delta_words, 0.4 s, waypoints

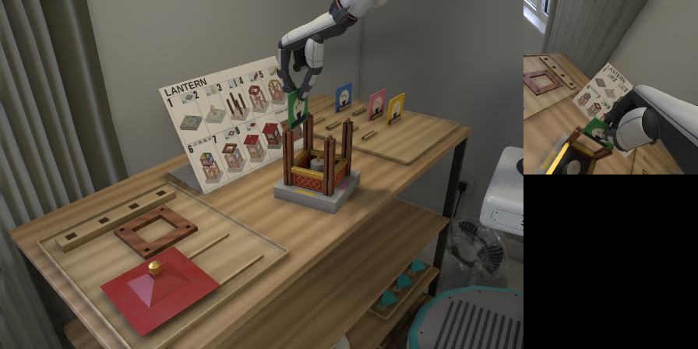R 70 322 970, -9 100 4, -85 -9 52, 0, tips 21 58 176, 33 78 178, 8 78 178, -14 61 79, -31 60 72. Base. Camera 585, -3 49 87, 100 6 0

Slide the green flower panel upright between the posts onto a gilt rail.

R down 42t501517494i499492497m499492496r500500500l501499501
